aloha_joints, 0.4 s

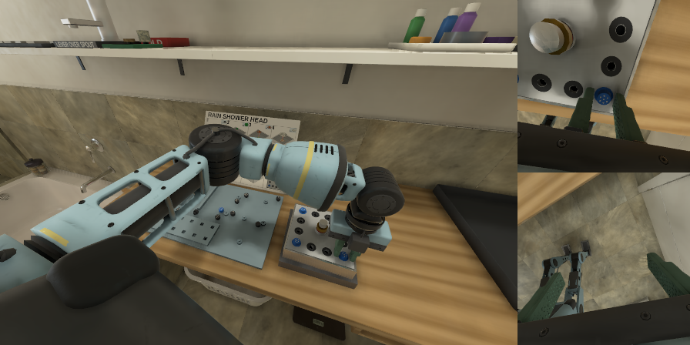R joints 30 115 17 123 -55 96 -143, 314 -386 317, 0 0 -100, 0 -100 0, 110. L joints 115 10 -99 86 94 -82 88, 490 -5 86, 0 0 -100, 22 -98 0, 26. Torso joints 447. Base. Head 32 36. Camera 164 46 517, 69 43 -59, 53 -85 0
[1.999, 0.178, -1.726, 1.495, 1.633, -1.428, 1.528, 0.24, 0.522, 2.006, 0.299, 2.150, -0.962, 1.678, -2.495, 1.00, 0.447, 0.000, 0.000, 0.000, 0.559, 0.627]

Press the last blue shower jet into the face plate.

[2.018, 0.183, -1.708, 1.501, 1.650, -1.451, 1.528, 0.24, 0.522, 2.006, 0.299, 2.150, -0.963, 1.677, -2.494, 1.00, 0.447, 0.000, 0.000, 0.000, 0.559, 0.627]
